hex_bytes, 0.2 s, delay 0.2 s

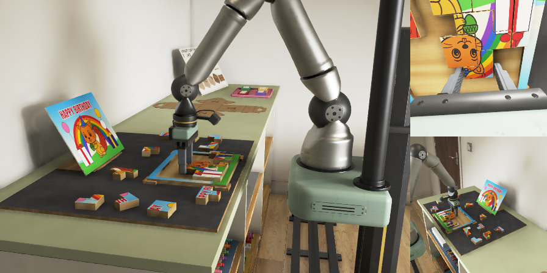R -54 409 1178, 0 100 0, -22 0 -98, 56. Camera 1242, 0 26 96, 100 0 0

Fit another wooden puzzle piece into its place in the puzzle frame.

7C78597378008008007D7
